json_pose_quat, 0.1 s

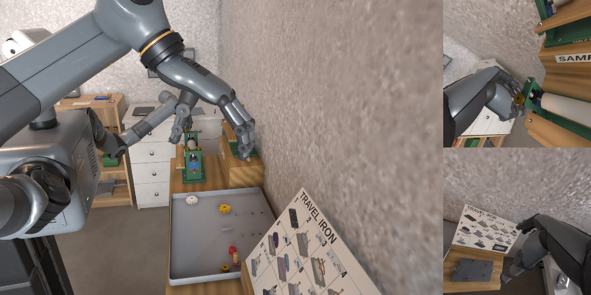R 412 -331 590, 0 0 -100, 91 -42 0, 96, tips 17 -13 122, 29 106 123, 6 107 125, -18 107 121. L 462 690 197, 0 -1 -100, -71 -71 0, 29, tips 17 -24 123, 26 -69 124, 6 -69 124, -13 -40 66. Base. Camera 339 -730 775, 20 88 -44, 97 -22 1
{"right": {"position": [0.412, -0.331, 0.590], "rotation": [0.002, -0.844, -0.537, 0.000], "gripper": 0.096, "thumb": [0.017, -0.013, 0.122], "index": [0.029, 0.106, 0.123], "middle": [0.006, 0.107, 0.125], "ring": [-0.018, 0.107, 0.121]}, "left": {"position": [0.462, 0.690, 0.197], "rotation": [0.002, 0.924, -0.381, 0.002], "gripper": 0.029, "thumb": [0.017, -0.024, 0.123], "index": [0.026, -0.069, 0.124], "middle": [0.006, -0.069, 0.124], "ring": [-0.013, -0.040, 0.066]}, "base": [0.000, 0.000, 0.000]}

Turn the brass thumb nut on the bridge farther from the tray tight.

{"left": {"position": [0.464, 0.690, 0.197], "rotation": [0.004, 0.990, -0.140, -0.002], "index": [0.025, -0.070, 0.124], "middle": [0.006, -0.068, 0.124], "ring": [-0.013, -0.040, 0.067]}, "base": [0.000, 0.000, -0.001]}
